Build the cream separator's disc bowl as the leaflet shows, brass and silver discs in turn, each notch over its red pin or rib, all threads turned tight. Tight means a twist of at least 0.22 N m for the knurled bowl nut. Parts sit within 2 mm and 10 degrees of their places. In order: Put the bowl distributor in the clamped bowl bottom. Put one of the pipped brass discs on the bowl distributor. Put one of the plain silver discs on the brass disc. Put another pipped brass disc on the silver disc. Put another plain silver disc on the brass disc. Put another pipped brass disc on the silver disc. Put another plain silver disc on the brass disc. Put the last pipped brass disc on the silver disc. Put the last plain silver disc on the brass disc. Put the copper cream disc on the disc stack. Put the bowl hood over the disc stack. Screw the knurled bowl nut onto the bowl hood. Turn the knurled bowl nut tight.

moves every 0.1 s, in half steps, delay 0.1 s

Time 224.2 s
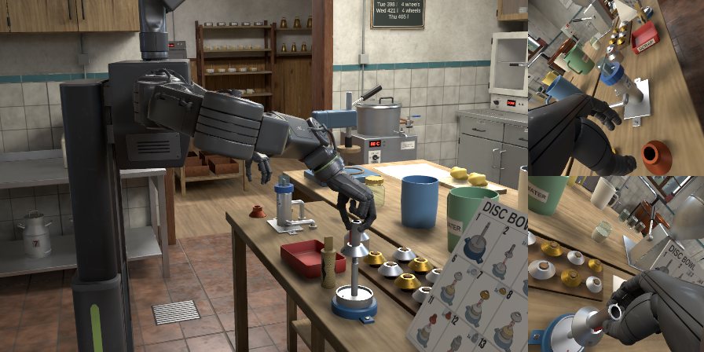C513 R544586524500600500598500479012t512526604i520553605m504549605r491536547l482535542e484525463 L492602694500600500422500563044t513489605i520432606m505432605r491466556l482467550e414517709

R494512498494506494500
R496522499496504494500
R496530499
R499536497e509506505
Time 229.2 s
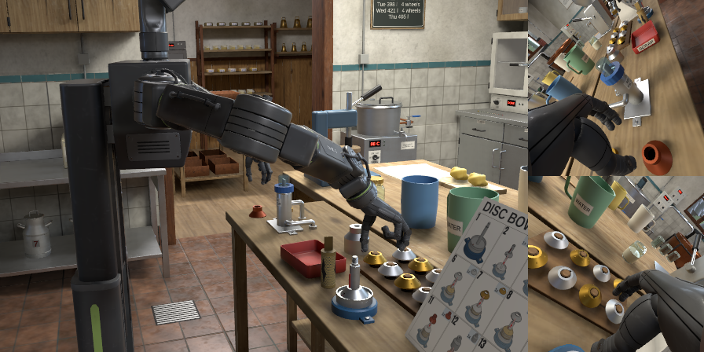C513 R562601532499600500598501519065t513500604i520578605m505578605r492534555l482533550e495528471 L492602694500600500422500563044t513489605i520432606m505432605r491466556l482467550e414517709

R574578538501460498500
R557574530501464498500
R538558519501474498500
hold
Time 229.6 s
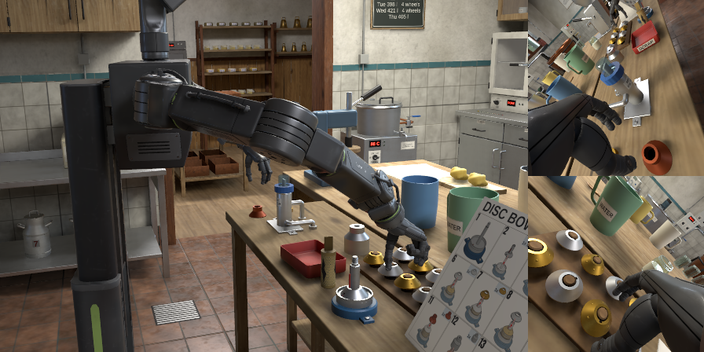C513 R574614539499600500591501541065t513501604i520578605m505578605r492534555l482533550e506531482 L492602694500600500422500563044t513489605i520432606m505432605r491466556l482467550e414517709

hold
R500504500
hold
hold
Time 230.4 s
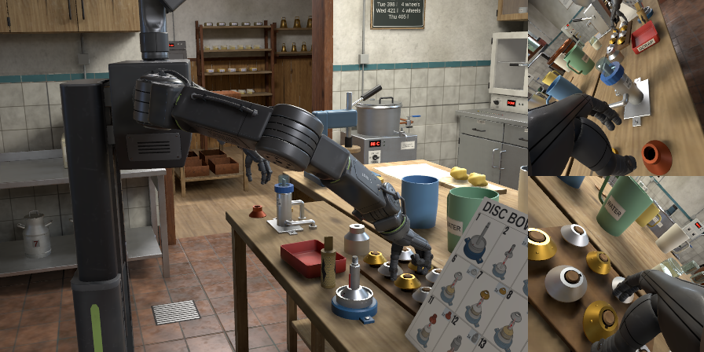C513 R576619540500600500590500544065t513500604i520578605m505578605r492534555l482533550e509534486 L492602694500600500422500563044t513489605i520432606m505432605r491466556l482467550e414517709

R499526497
hold
hold
R496500499
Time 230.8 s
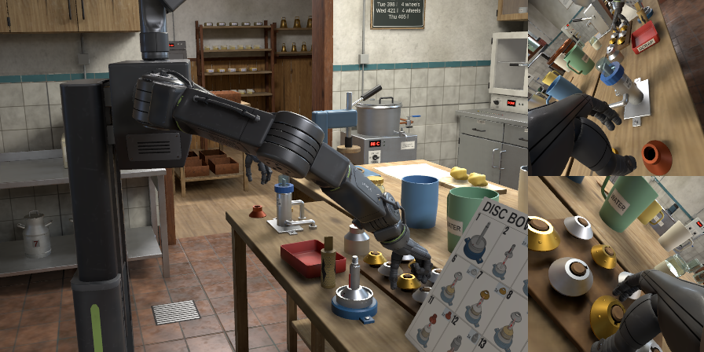C513 R576624540500600500590500544065t513500604i520578605m505578605r492534555l482533550e509537488 L492602694500600500422500563044t513489605i520432606m505432605r491466556l482467550e414517709

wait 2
Rt500506500i500495500m500495500
hold
Ri500495500m500495500
Rt500504500i500498500m500498500
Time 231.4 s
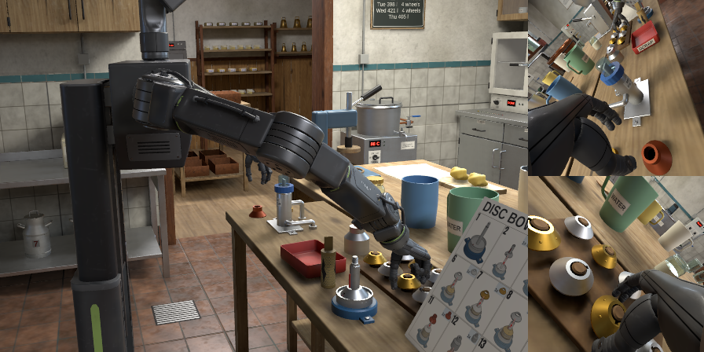C513 R576624540500600500590500544058t513504604i520574605m505575605r492534555l482533550e509538488 L492602694500600500422500563044t513489605i520432606m505432605r491466556l482467550e414517709

Rt500509500i500496500m500496500r500500498l501500498
Rt500510500i500496500
R498492499t500510500i500495500m500495499r500500497
R498482499t500509500l501500498
R495464496500502500500t500507500r500500498
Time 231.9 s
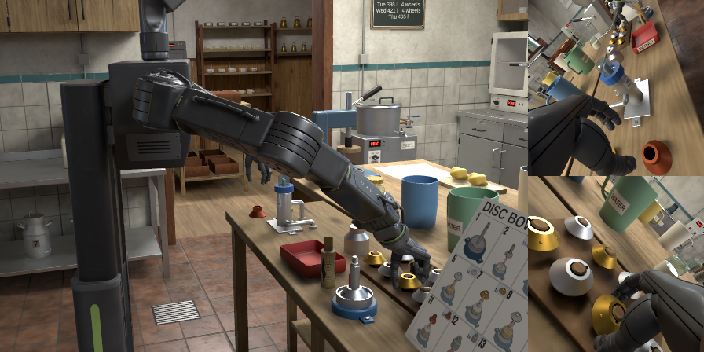C513 R576623540500600500590500544053t513507605i520573605m505573605r492534553l482533548e509537488 L492602694500600500422500563044t513489605i520432606m505432605r491466556l482467550e414517709

R489444494500508500500t500506500i499496500m500497500r500500498l500500498e491468478
R473428487500514500500i499497500r500500498l500500498e477462461
R451418475500518500500t501506500r500501498
R432416464500520500500m500496500l500501499
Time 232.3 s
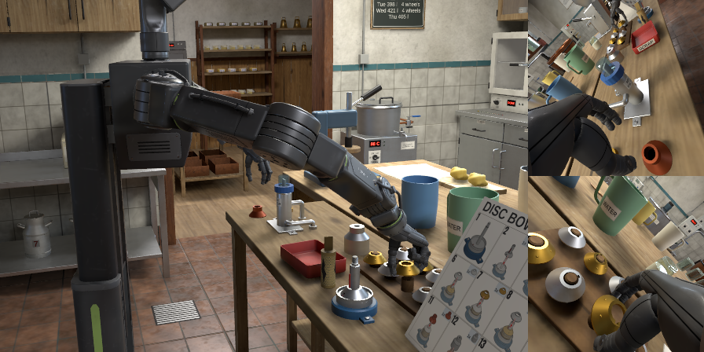C513 R573614538500600500592500540054t513507605i520573605m505573605r492534551l482533546e507533484 L492602694500600500422500563044t513489605i520432606m505432605r491466556l482467550e414517709

R419416458500522500500t501507500i500496500
R410424453500524500500r500501499
R403434450500524500500l500501499
R401460450500524500500
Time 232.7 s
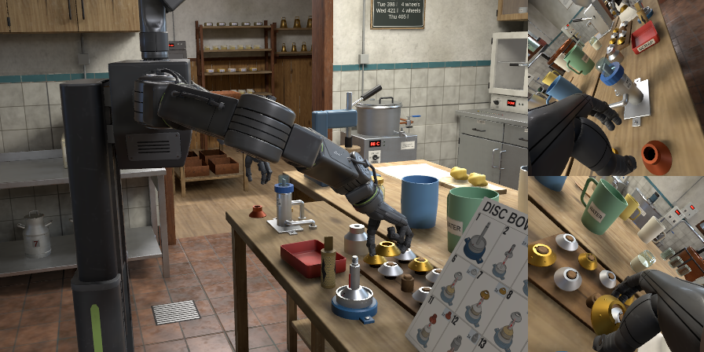C513 R560601532501600500596499527053t513507605i520572605m505573605r492535550l482534545e496528472 L492602694500600500422500563044t513489605i520432606m505432605r491466556l482467550e414517709

R405492451500524500500
R422524461499522502500t499506500i500497500
R451546475499518502500m500497500l500500501
R475548487501512503500e501512503
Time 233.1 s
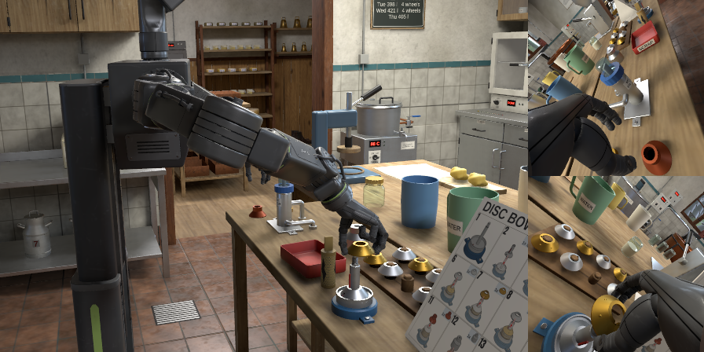C513 R546600524501600500599499514054t513506605i520572605m505573605r492535549l482535544e483528463 L492601694500600500422500563044t513489605i520432606m505432605r491466556l482467550e414517709

R491532495
R496514499t501508500i499496500m500496499
Rl501500499
hold
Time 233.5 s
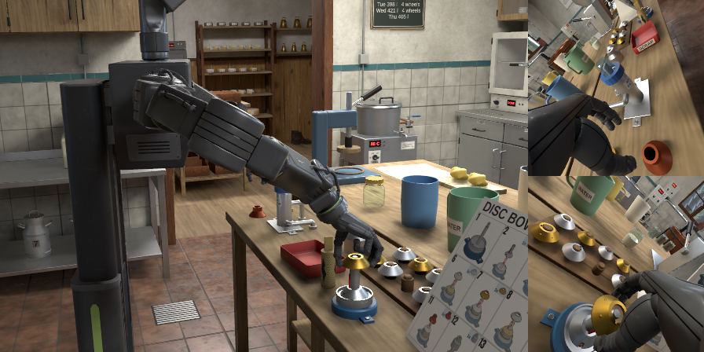C513 R544605524500600500599500510053t513507605i520572605m505573605r492535549l482535545e483529463 L492602694500600500422500563044t513489605i520432606m505432605r491466556l482467550e414517709

hold
R498512499
R498526499499500502500
R498536499
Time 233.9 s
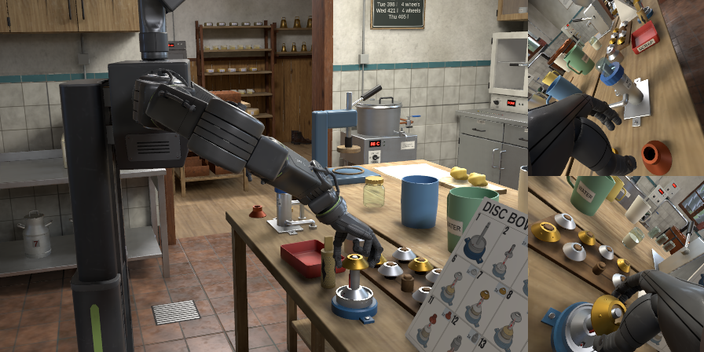C513 R544606524500600500599500510053t513507605i520572605m505572605r492535549l482535544e484529463 L492602694500600500422500563044t513489605i520432606m505432605r491466556l482467550e414517709

R496538499
R496536499
R496536499
R498536499
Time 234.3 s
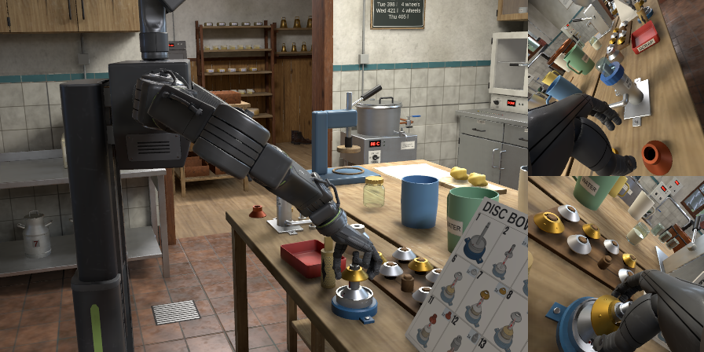C513 R544613524499600500599501510053t513507605i520572605m505572605r492535549l482535544e485532464 L492602694500600500422500563044t513489605i520432606m505432605r491466556l482467550e414517709

R498534499
R498524499
hold
hold
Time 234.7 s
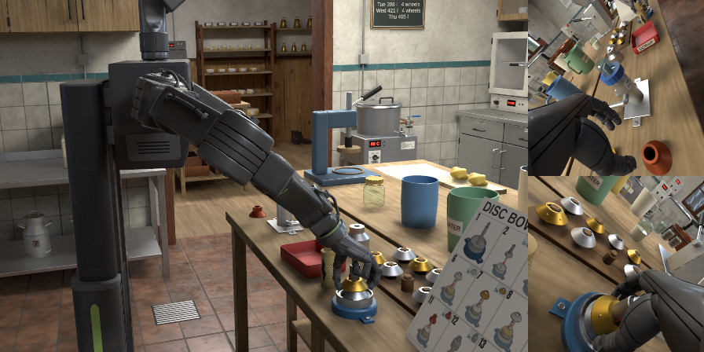C513 R544618524499600500599501510053t513507605i520572605m505572605r492535549l482535544e487534466 L492602694500600500422500563044t513489605i520432606m505432605r491466556l482467550e414517709

R498500499
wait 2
Rt500504500i500498500m500498500
Rt500499500i500499500m500499500
Ri500501500m500501500
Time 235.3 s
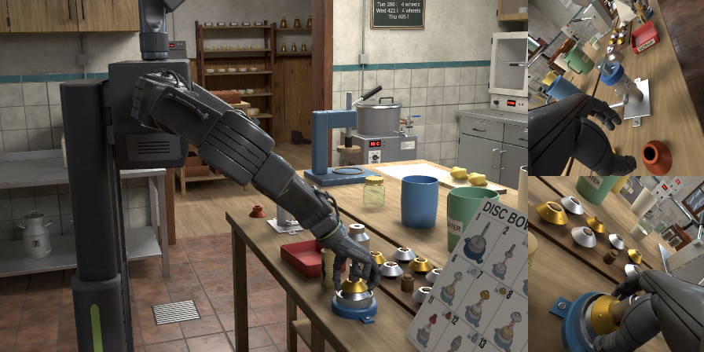C513 R544618524499600500599501510054t513506605i520572605m505573605r492535549l482535544e487535466 L492602694500600500422500563044t513489605i520432606m505432605r491466556l482467550e414517709

Rt500499500i500502500m500502500
Rt500498500i500503500m500503500
Rt500497500i500503500m500503500
Rt500496500i500504500m500504500r500499502l500499502
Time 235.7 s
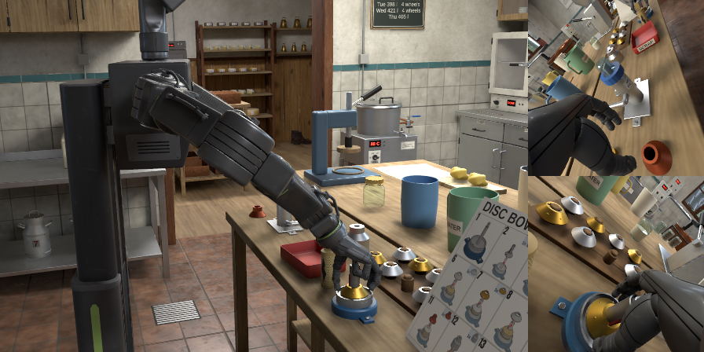C513 R544618524499600500599501510058t513504605i520575605m505575605r492535549l482535544e487535466 L492602694500600500422500563044t513489605i520432606m505432605r491466556l482467550e414517709

Rr500498503l500498503
Rr500498503l501498503
Rr500499503l500499502
R498498499
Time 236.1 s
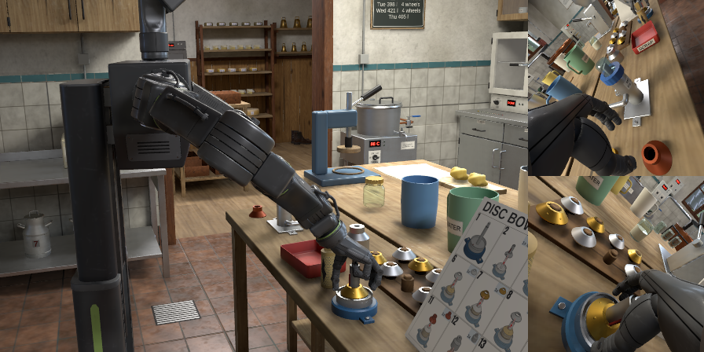C513 R544618524499600500599501510065t513501605i520578605m505578605r492533552l483532547e487535466 L492602694500600500422500563044t513489605i520432606m505432605r491466556l482467550e414517709

Rr500500502l500500502
R498480499501504498500
R498450499501512498500r500500501
R501416498501520498500r500500501l500500501e489466488
R504388499501528498500
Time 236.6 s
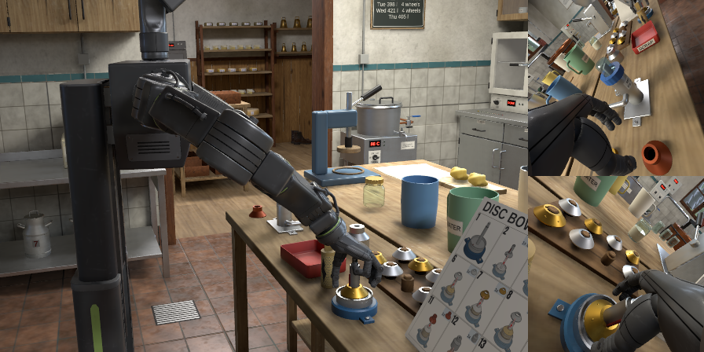C513 R544615524499600500600501508065t513501605i520578605m505578605r492533554l482532549e486534465 L492602694500600500422500563044t513489605i520432606m505432605r491466556l482467550e414517709

R524384498498534499500
R554396497500538500500
R586414495500538500500
R609428495500538500500
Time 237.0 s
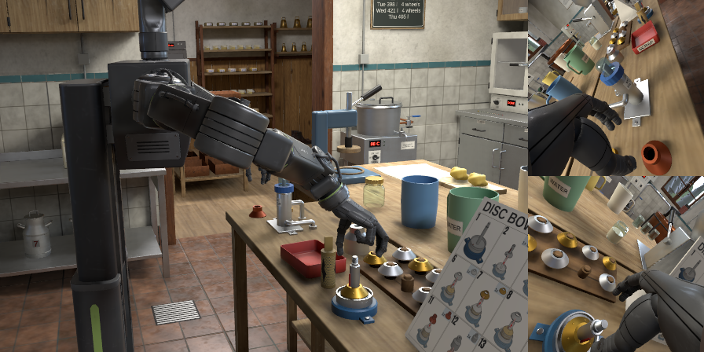C513 R548597523500600500599500490065t513501605i520578605m505578605r492533555l482532550e486528465 L492601694500600500422500563044t513489605i520432606m505432605r491466556l482467550e414517709

R620438494500536500500e569476551
R624446495500536500500
R614470494498536499500
R597510495499538497500
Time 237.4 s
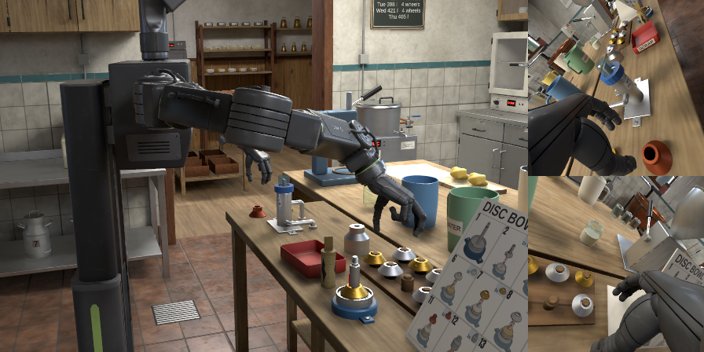C513 R567587522500600500595501469065t513501605i520578605m505578605r492533555l482532550e497524472 L492602694500600500422500563044t513489605i520432606m505432605r491466556l482467550e414517709

R567554495499538497500
R537586496499534497500
R514606496499532497500e532548549
R503614497499530497500e526550547
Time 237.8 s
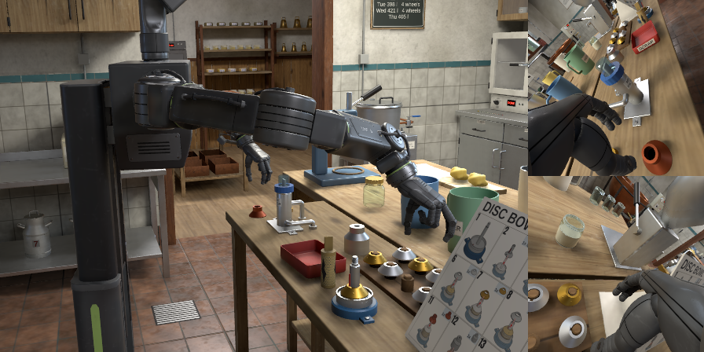C513 R581592522499600500586501449065t513501605i520578605m505578605r492533555l482532550e507527483 L492602694500600500422500563044t513489605i520432606m505432605r491466556l482467550e414517709

R498612499501528498500
R496604499501526498500
R496580499501520498500
R496548499
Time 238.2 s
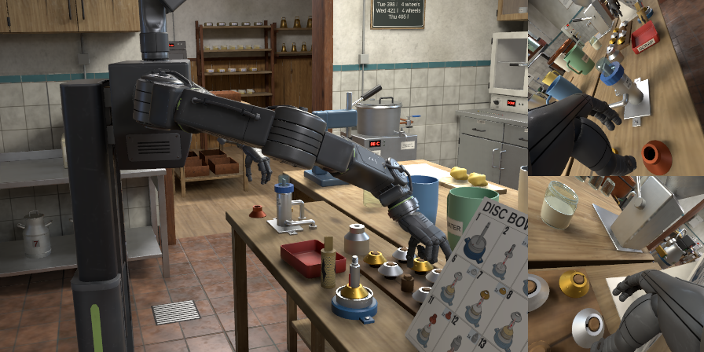C513 R581611522500600500576500435065t513501605i520578605m505578605r492533555l482532550e511536490 L492602694500600500422500563044t513489605i520432606m505432605r491466556l482467550e414517709

R496520499500506500500
hold
hold
hold
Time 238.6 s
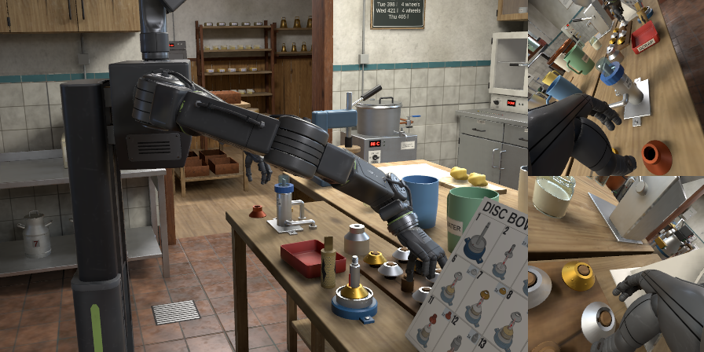C513 R581617522500600500572500431065t513501605i520578605m505578605r492533555l482532550e512540493 L492602694500600500422500563044t513489605i520432606m505432605r491466556l482467550e414517709

R499514497
R499528497
R499538497
R498536499
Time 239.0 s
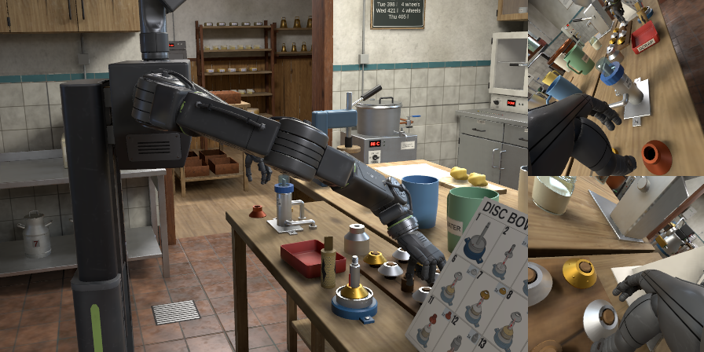C513 R581620522500600500572500431065t513501605i520578605m505578605r492533555l482532550e512541493 L492602694500600500422500563044t513489605i520432606m505432605r491466556l482467550e414517709

R498526499
R499512497
hold
hold
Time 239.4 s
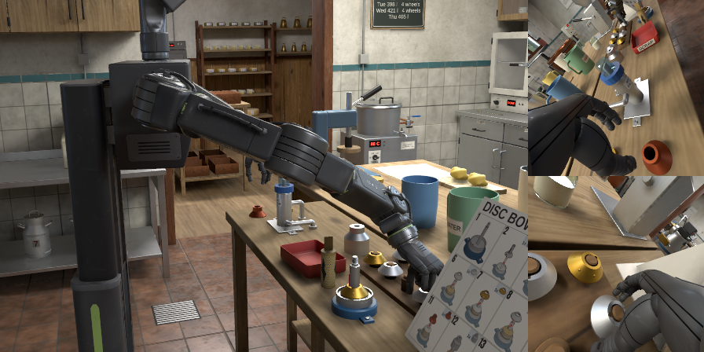C513 R581624522500600500572500431065t513501605i520578605m505578605r492533555l482532550e512544495 L492602694500600500422500563044t513489605i520432606m505432605r491466556l482467550e414517709

hold
Rt500504500i500495500m500495500
hold
Rt500504500i500495500m500495500
Rt499500500i500499500m500499500
Rt500505500i500497500m500497500r500501500
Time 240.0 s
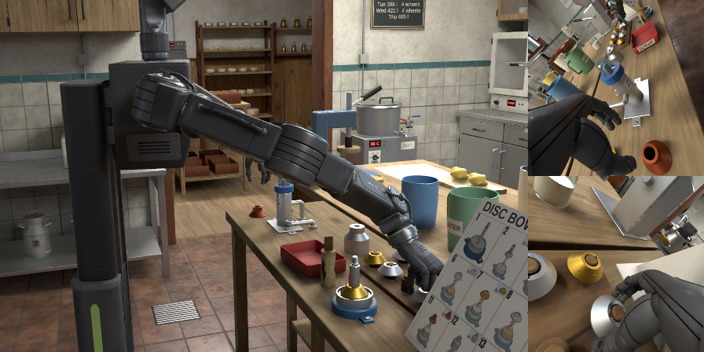C513 R581624522500600500572500431057t513504605i520573605m505573605r492533555l482532550e512544495 L492602694500600500422500563044t513489605i520432606m505432605r491466556l482467550e414517709

Rt500510500i500495500m500495500r500500498l501500498
R498494499
R498484499i500495500m500495499r500500497
R498462499500490500500t500509500i499495500l501500498e499474485
R499438497500472500500r500500498e493458466
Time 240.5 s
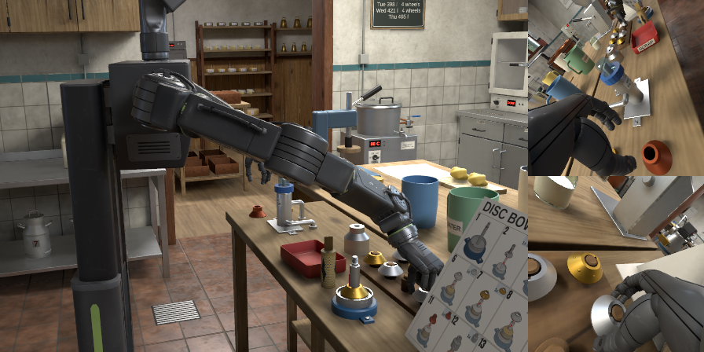C513 R581623522500600500573500431053t513506605i520572605m505572605r492533553l483532548e512543495 L492602694500600500422500563044t513489605i520432606m505432605r491466556l482467550e414517709

R499412497500454500500r500500498l500500498e481444445
R497394497500438500500e470436433
R497382497500430500500r500500498l500500498e462434430
R497376497500426500500e460432436
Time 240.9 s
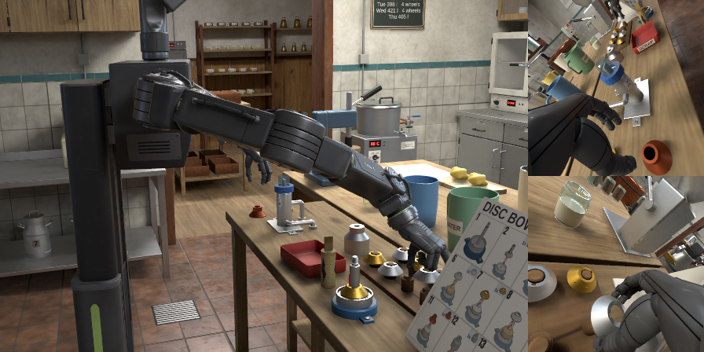C513 R581610522500600500586500449053t513506605i520571605m505571605r492533551l483532546e509535487 L492602694500600500422500563044t513489605i520432606m505432605r491466556l482467550e414517709

R494380498500424500500r500500498l500501498
R487386500500424500500
R464412501502424501500
R434450501503424499500r499501499l500501499
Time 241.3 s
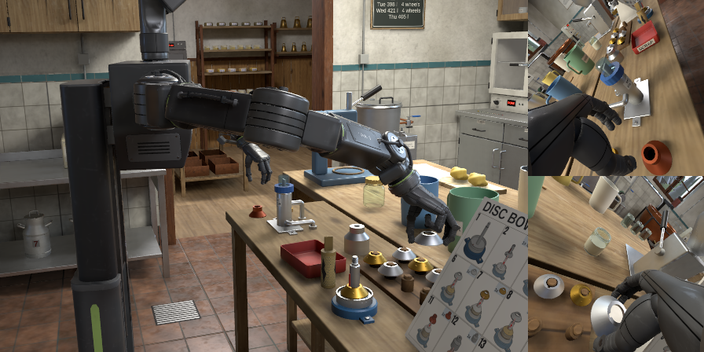C513 R580591522500600499599500490053t512506605i520571605m505571605r492533549l482533544e502525477 L492602694500600500422500563044t513489605i520432606m505432605r491466556l482467550e414517709

R406492502502424501500
R391522503502424501500
R385540503502426501500e433508454
R385546503502426501500r500501499l500501500e436504459
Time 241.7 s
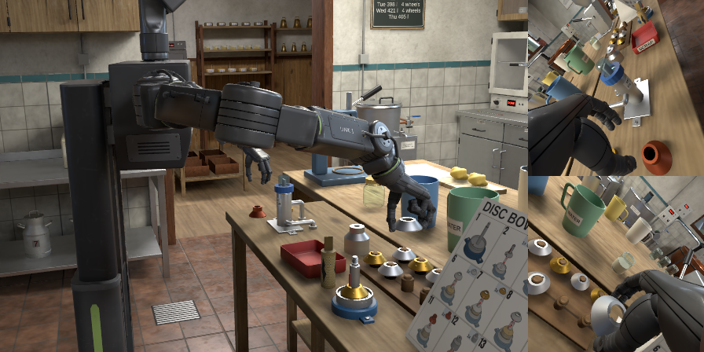C513 R568586522500600499594500533053t512506605i520571605m505571605r491534548l482534543e490523467 L492602694500600500422500563044t513489605i520432606m505432605r491466556l482467550e414517709

R391554503502426501500
R402564503500424500500 L498500499
R425570502499430502500
R453570501501440503500
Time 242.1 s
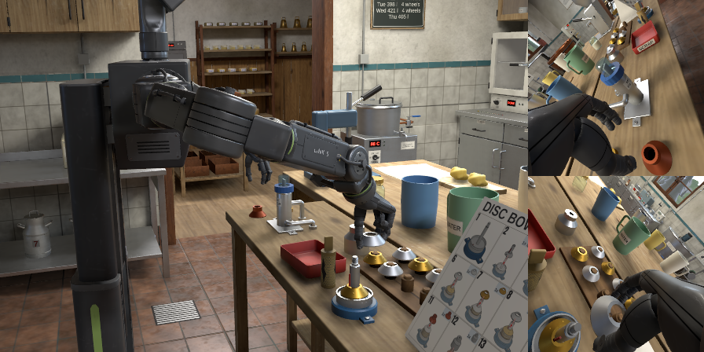C513 R550595523501600500572500570053t512506605i520571605m505571605r492535547l482535543e481524461 L492602694500600500422500563044t513489605i520432606m505432605r491466556l482467550e414517709

R477558501502456501500
R492536499
hold
hold
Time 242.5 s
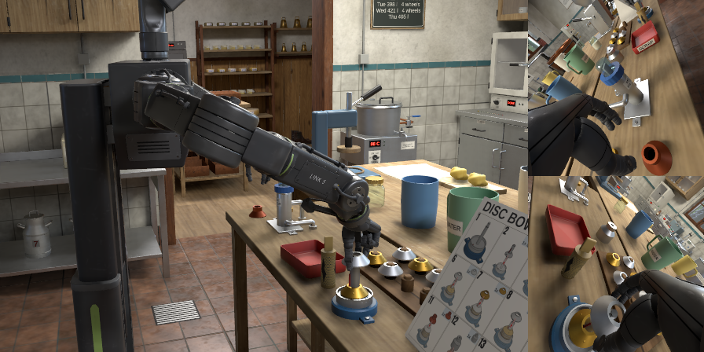C513 R544605524501600500549500587053t512506605i520571605m505571605r492535547l482535543e482527462 L492602694500600500422500563044t513489605i520432606m505432605r491466556l482467550e414517709

hold
hold
R498512499499500504500
R497526501500500506500
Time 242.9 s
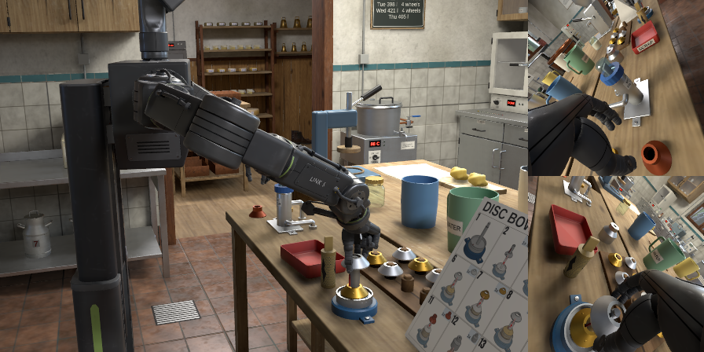C513 R544605523501600500548499588053t512506605i520571605m505571605r492535547l482535543e482527462 L492602694500600500422500563044t513489605i520432606m505432605r491466556l482467550e414517709

R497536501
R498538499
R498538499
R498536499
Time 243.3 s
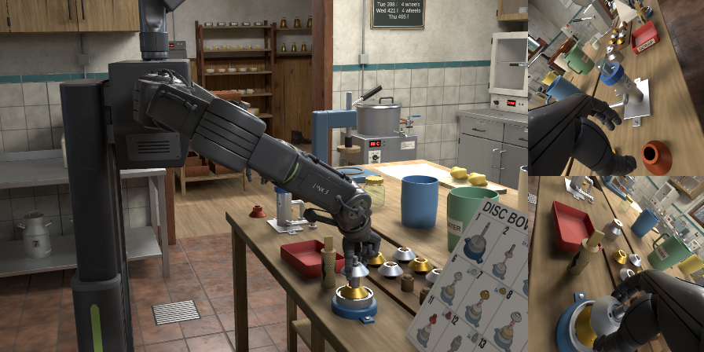C513 R544610524498600500548501588053t512506605i520571605m505571605r492535547l482535543e484529464 L492602694500600500422500563044t513489605i520432606m505432605r491466556l482467550e414517709

R498536499
R498534499
R498524499
R498512499
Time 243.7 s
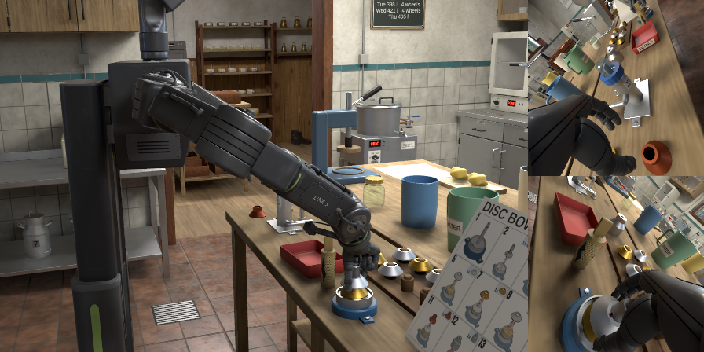C513 R544617524498600500548501588053t512506605i520571605m505571605r492535547l482535543e486532465 L492602694500600500422500563044t513489605i520432606m505432605r491466556l482467550e414517709

hold
hold
hold
Rt500505500i500498500m500498500r500501500
R498498499t499500500i500499500m500499500r500500499
